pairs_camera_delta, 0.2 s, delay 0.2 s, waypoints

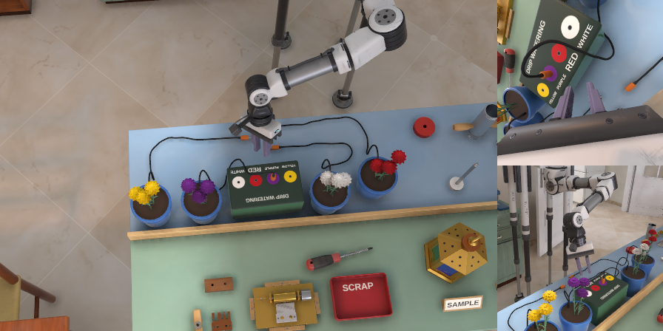R 39 -46 1705, 6 67 74, -76 -45 47, 26. Camera 1702, 1 -36 -93

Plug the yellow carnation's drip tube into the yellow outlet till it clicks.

position x=-36 y=-28 z=+41 rotation rx=+16.9 ry=+22.4 rz=+8.8
